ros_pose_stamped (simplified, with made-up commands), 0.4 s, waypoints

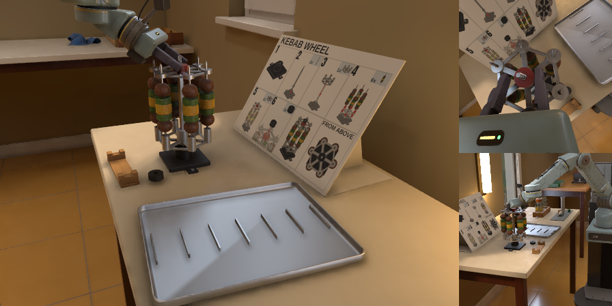R 471 -455 235, -40 -71 -58, -87 50 -1, 44. Base. Camera -280 -243 390, 83 -37 -42, -40 -91 1
pose: {position: {x: 0.4705, y: -0.4545, z: 0.2349}, orientation: {x: 0.445, y: -0.771, z: 0.231, w: 0.393}}
gripper: {position: 0.0437}
base: {forward: 0.0000, left: 0.0000, turn_left: 0.000}

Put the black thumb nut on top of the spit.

pose: {position: {x: 0.4720, y: -0.4503, z: 0.2374}, orientation: {x: 0.447, y: -0.770, z: 0.227, w: 0.394}}
